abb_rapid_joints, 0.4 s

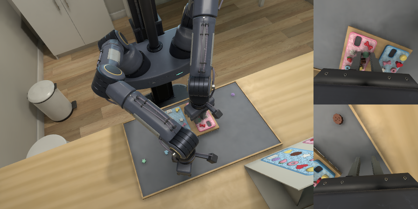R joints 0 69 30 49 -49 77 -31, 640 -93 49, -1 0 -100, 88 -48 -1, 29. L joints -33 48 -14 91 -10 50 45, 480 30 61, 0 0 -100, 26 -97 0, 23. Torso joints 498. Base. Camera 880 -155 846, -57 5 -82, 31 94 -16
T_ROB_R: MoveAbsJ [0.2,68.8,30.4,49.4,-49.3,77.5,-31.1], vmax, fine, tool0;
T_ROB_R: g_MoveTo 28.8;
T_ROB_L: MoveAbsJ [-33.0,48.3,-14.2,91.3,-10.3,49.8,45.0], vmax, fine, tool0;
T_ROB_L: g_MoveTo 23.5;
Set_torso [497.6];
Set_base [0.0,0.0,0.0];

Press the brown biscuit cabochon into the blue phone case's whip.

T_ROB_R: MoveAbsJ [-3.6,71.0,30.0,46.3,-48.8,78.6,-29.4], vmax, fine, tool0;
T_ROB_L: MoveAbsJ [-34.2,43.2,-17.4,94.5,-8.8,51.3,51.6], vmax, fine, tool0;
Set_base [0.0,-0.1,0.0];
